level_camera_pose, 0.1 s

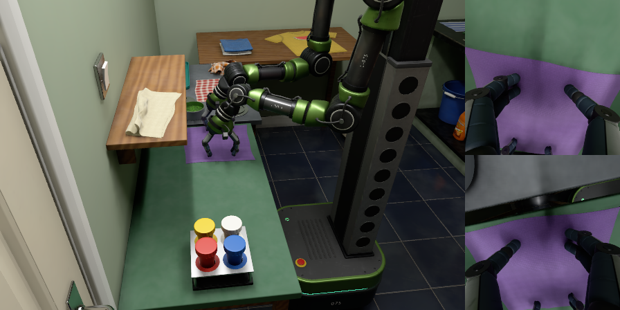R -60 783 1298, 1 100 0, 100 -1 1, 70, tips 0 -44 145, 12 43 147, -12 43 147. L -45 784 1124, 1 100 0, -99 1 -16, 70, tips 0 44 145, 12 -43 147, -12 -43 147. Base. Camera 800, 0 58 82, 100 1 0
R485696574501600500600499501070t500500500i500500500m500500500 L489696531501600500401501484070t500500500i500500500m500500500 B500500500

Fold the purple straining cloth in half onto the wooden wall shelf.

R485697574502600500600498501054t500505500i500495500m500495500 L489697531502600500401502484054t500495500i500505500m500505500
